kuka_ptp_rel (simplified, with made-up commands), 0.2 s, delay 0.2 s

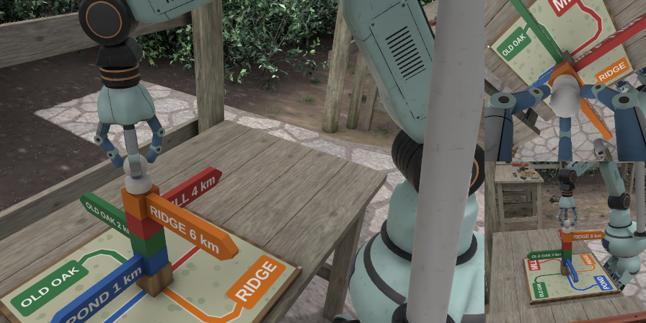R joints -37 18 86 -5 69 -166, 403 305 1076, -1 1 -100, -91 -42 1, 47, tips 0 -32 146, 28 16 146, -27 16 147. Torso joints 255. Base. Camera -99 651 1434, 51 -68 -52, -80 -60 1

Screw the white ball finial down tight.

PTP_REL {A1 0.01, A2 0.00, A3 0.00, A4 0.01, A5 0.00, A6 0.34}
GRIP(35.6)
SET_thumb({thumb_x 0.0, thumb_y 1.8, thumb_z 0.0})
SET_index({index_x -3.2, index_y -1.2, index_z 0.1})
SET_middle({middle_x 1.5, middle_y -0.8, middle_z 0.0})
